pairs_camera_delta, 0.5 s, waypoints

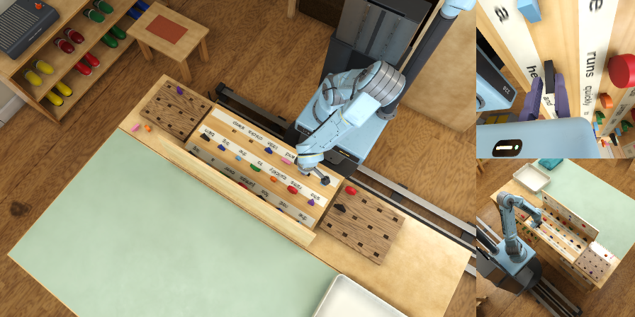R 252 50 1383, 7 37 93, -56 78 -27, 21. Base. Camera 1342, -6 -37 -93

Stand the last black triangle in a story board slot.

position x=-1 y=-1 z=-4 grip=+1 | base forward=+0 left=+0 turn_left=+0.0
